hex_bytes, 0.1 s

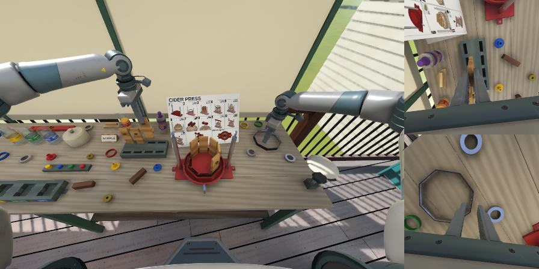R 371 583 520, 0 100 0, -65 0 -76, 28. L -292 426 509, 0 100 1, 2 1 -100, 11. Base. Head -1 46. Camera 664, 0 72 69, 100 0 0

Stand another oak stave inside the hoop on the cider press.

800800800800800800C898BF9237D4800800800FFA800800800800800
